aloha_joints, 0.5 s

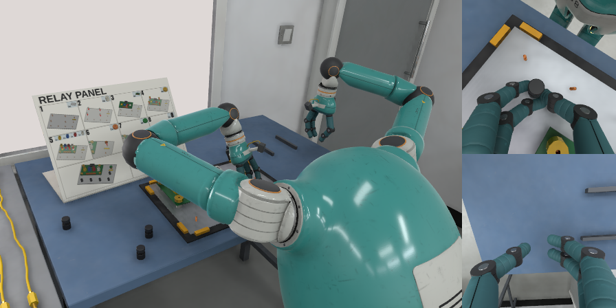R joints 107 98 -52 120 112 -102 53, 415 -311 117, 0 1 -100, 100 -1 0, 24, tips 0 -21 145, 12 20 146, -12 20 146. L joints 114 49 -70 106 120 -85 22, 370 4 24, -42 -19 -89, -50 87 5, 0, tips 0 8 143, 12 -18 148, -12 4 140. Torso joints 351. Base. Camera -335 650 623, 70 -55 -46, -58 -81 8
[1.988, 0.863, -1.228, 1.858, 2.090, -1.479, 0.391, 0.00, 0.000, 0.008, 0.143, 0.012, -0.018, 0.148, -0.012, 0.004, 0.140, 1.860, 1.708, -0.909, 2.089, 1.958, -1.774, 0.927, 0.19, 0.000, -0.021, 0.145, 0.012, 0.020, 0.146, -0.012, 0.020, 0.146, 0.351, 0.000, 0.000, 0.000]

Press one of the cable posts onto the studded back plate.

[1.987, 0.863, -1.228, 1.859, 2.089, -1.477, 0.392, 0.02, 0.000, 0.012, 0.144, 0.012, -0.022, 0.148, -0.012, 0.001, 0.140, 1.860, 1.708, -0.909, 2.089, 1.958, -1.774, 0.927, 0.19, 0.000, -0.021, 0.145, 0.012, 0.020, 0.146, -0.012, 0.020, 0.146, 0.351, 0.000, 0.000, 0.000]
